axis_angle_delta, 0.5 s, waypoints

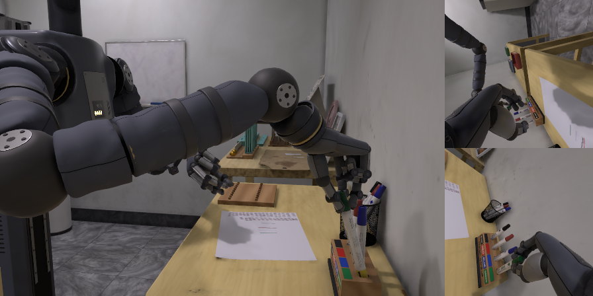R 625 -281 173, 27 -2 -96, 74 64 20, 5, tips 16 36 124, 25 56 126, 5 55 124, -10 42 56, -22 42 51. L 416 -12 124, 83 -28 -47, 32 95 0, 29, tips 15 -25 125, 24 -68 125, 6 -68 125, -10 -40 66, -22 -39 60. Base. Camera 473 -866 354, -7 98 -16, 100 7 0

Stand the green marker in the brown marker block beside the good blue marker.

right position: 2.4 0.2 -0.6; rotation: -0.23 0.96 -0.16 7.9; gripper: 0.0; thumb: 0.1 1.2 -0.4; index: -0.2 -0.7 -0.2; middle: 0.1 -0.6 -0.2; ring: 0.0 0.0 0.0; little: 0.1 -0.1 0.1
left position: 0.0 0.0 0.0; rotation: -0.65 0.71 -0.28 0.1; gripper: 2.9; thumb: 0.0 0.0 0.0; index: 0.0 0.0 0.0; middle: 0.0 0.0 0.0; ring: 0.0 0.0 0.0; little: 0.0 0.0 0.0
base: 0.0 0.0 -0.1
